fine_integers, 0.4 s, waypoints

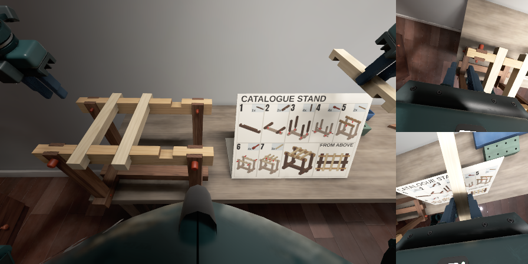R 445 -394 1163, 29 1 -96, -2 -100 -2, 28. L 445 350 1127, 26 0 -97, 0 -100 0, 26. Base. Head 0 48. Camera 108 0 1357, 67 0 -74, 0 -100 0
44458,-39395,116308,-30951,418,-4508,2755,44471,34956,112719,31101,-24,4130,2635,0,0,0,-12,8369

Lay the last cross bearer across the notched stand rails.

42712,-25190,116596,-31569,430,-3984,0,44475,34961,112708,31097,-26,4135,2635,-4,-22,0,-29,8346
